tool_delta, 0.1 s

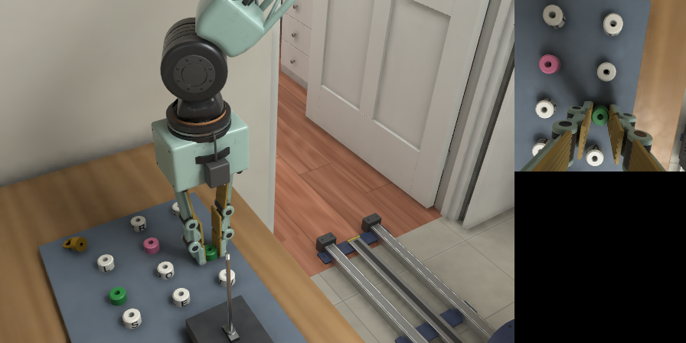R -79 647 636, 0 100 0, 87 0 49, 25. Base. Camera 1526, 0 61 79, 100 0 0

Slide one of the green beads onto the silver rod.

R498500471500500500475
